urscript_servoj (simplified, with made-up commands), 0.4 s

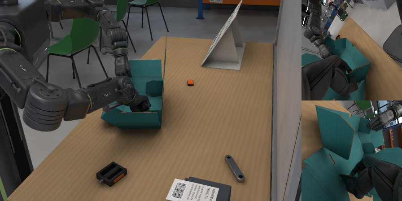R joints 68 52 -92 113 56 -39 -27, 494 -114 38, 47 -11 -87, 4 99 -11, 0, tips 14 29 92, 16 41 91, 6 38 49, -9 36 47, -18 35 42. L joints 76 60 -97 125 77 -44 -33, 404 126 66, 24 7 -97, 5 100 9, 0, tips 15 -30 90, 16 -42 91, 5 -38 57, -8 -33 51, -18 -33 46. Torso joints 682. Base. Camera 541 -1119 664, -2 88 -48, 100 0 -4
right: servoj([1.1834, 0.8989, -1.6066, 1.9704, 0.9838, -0.6763, -0.4774])
right: rq_move(255)
right: set_thumb([0.014, 0.029, 0.092])
right: set_index([0.016, 0.041, 0.091])
right: set_middle([0.006, 0.038, 0.049])
right: set_ring([-0.009, 0.036, 0.047])
right: set_little([-0.018, 0.035, 0.042])
left: servoj([1.3245, 1.0393, -1.6957, 2.1813, 1.3502, -0.7729, -0.5711])
left: rq_move(255)
left: set_thumb([0.015, -0.030, 0.090])
left: set_index([0.016, -0.042, 0.091])
left: set_middle([0.005, -0.038, 0.057])
left: set_ring([-0.008, -0.033, 0.051])
left: set_little([-0.018, -0.033, 0.046])
set_torso([0.682])
set_base([0.000, 0.000, 0.0000])

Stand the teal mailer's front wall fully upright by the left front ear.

right: servoj([1.1808, 0.8956, -1.6102, 1.9565, 0.9967, -0.6696, -0.4852])
right: set_thumb([0.020, 0.050, 0.076])
right: set_index([0.019, 0.029, 0.083])
right: set_middle([0.006, 0.038, 0.052])
right: set_ring([-0.009, 0.036, 0.046])
right: set_little([-0.018, 0.034, 0.043])
left: servoj([1.3192, 1.0165, -1.6949, 2.1369, 1.3693, -0.7665, -0.6003])
left: set_thumb([0.017, -0.046, 0.081])
left: set_index([0.019, -0.027, 0.080])
left: set_middle([0.005, -0.038, 0.055])
left: set_ring([-0.008, -0.034, 0.048])
left: set_little([-0.018, -0.034, 0.043])
set_base([0.000, 0.000, 0.0002])
